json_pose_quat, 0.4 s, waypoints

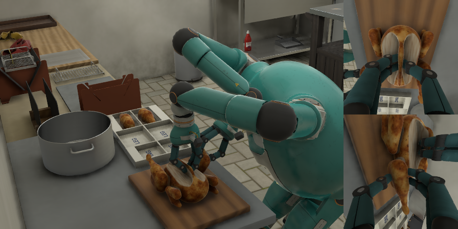R 367 129 100, 75 19 -64, 62 17 77, 29, tips 0 -26 144, 12 19 145, -12 21 146. L 440 204 112, 0 1 -100, 97 24 0, 0, tips 0 6 144, 12 -7 146, -12 -7 146. Base. Camera 682 1290 804, -17 -89 -42, -97 22 -6
{"right": {"position": [0.367, 0.129, 0.100], "rotation": [0.263, 0.553, 0.717, 0.332], "gripper": 0.029, "thumb": [0.000, -0.026, 0.144], "index": [0.012, 0.019, 0.145], "middle": [-0.012, 0.021, 0.146]}, "left": {"position": [0.440, 0.204, 0.112], "rotation": [0.002, -0.616, -0.788, -0.004], "gripper": 0.000, "thumb": [0.000, 0.006, 0.144], "index": [0.012, -0.007, 0.146], "middle": [-0.012, -0.007, 0.146]}, "base": [0.000, 0.000, 0.000]}

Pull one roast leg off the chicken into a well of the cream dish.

{"right": {"position": [0.369, 0.051, 0.135], "rotation": [0.177, 0.592, 0.752, 0.231], "gripper": 0.014, "thumb": [0.000, 0.004, 0.131], "index": [0.012, -0.002, 0.137], "middle": [-0.012, -0.002, 0.137]}, "left": {"position": [0.439, 0.204, 0.113], "rotation": [0.002, -0.616, -0.787, -0.005], "thumb": [0.000, -0.017, 0.130], "index": [0.012, 0.017, 0.132], "middle": [-0.012, 0.012, 0.135]}}
